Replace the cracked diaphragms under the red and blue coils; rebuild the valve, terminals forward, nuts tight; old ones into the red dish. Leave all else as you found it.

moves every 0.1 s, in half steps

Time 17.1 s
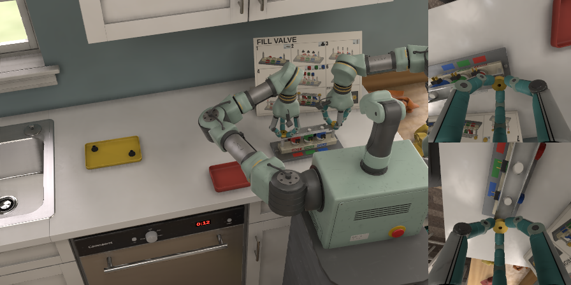C543 R603800594500600500492500600020t500483646i516509646m485509646e669724577 L556799584500600500419500441020t500518646i516491646m484492646e498764553

R500496500500426500500 L503496496500428500500
L503496496500468500500
Rm527490483
hold
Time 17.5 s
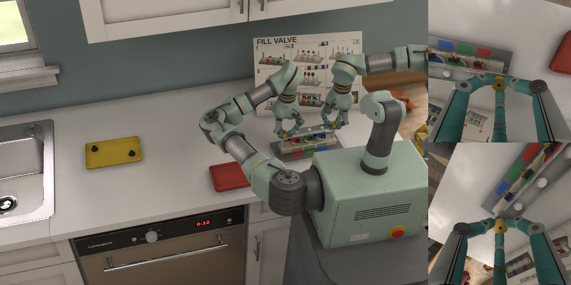C543 R603800595500600500461500592020t500483646i517509646m485509646e669723577 L556799583500600500443500418020t500518646i516491646m484492646e498766553

hold
R498494498502504500500t500512494i486490492m516494492 L503496496500504500500t500489495i485509492m515507493e498494500
R498494498502506500500t500501500i498499500m502499500 L503496496500508500500t500499500i498501500m502501500e496486499
R498496498500508500500t500499500i501501500m499501500 L503496496500510500500t500501500i501499500m499499500e496486499
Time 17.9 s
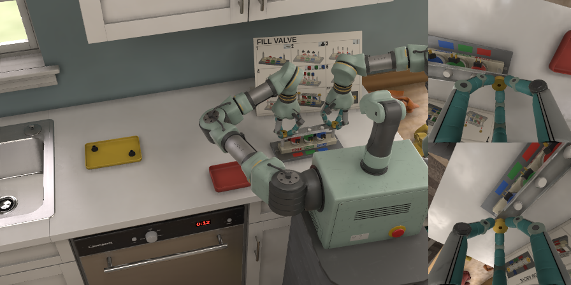C543 R603800595500600500462500592021t500482647i517510647m484509647e669723577 L556799583500600500442500419021t500519646i517491646m483491646e498765553

R498496498500510500500t500498500i502501500m498501500 L503496496500510500500t500502500i502499500m498499500e496486499
R500498498500510500500t500497499i503502499m498502499 L502496498500510500500t500503499i503499499m498498499e498494500
R500496498500518500500t500495499i504503499m496503499 L500496498500518498500t500503499i503499499m498498499
R500492498500554500500t500494500i503502500m496503500 L500492498500554500500i503499500
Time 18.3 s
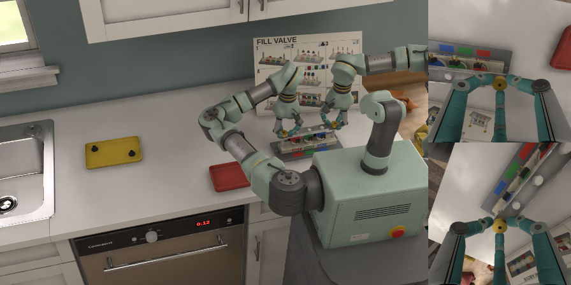C543 R603799595500600500468500595029t500478646i520511646m481511646e669723577 L556799583500600500436500423028t500522646i519489646m480490646e498763553

R500488498500598500500t500497500m497502500 L500488498500598500500e489454496
R500488498500628500500 L500488498500628500500t500502501i501499501m499499501
R503490496502640500500 L500490498500638498500i501499501m499499501
R501494496502642500500 L500492498500640498500t500502501
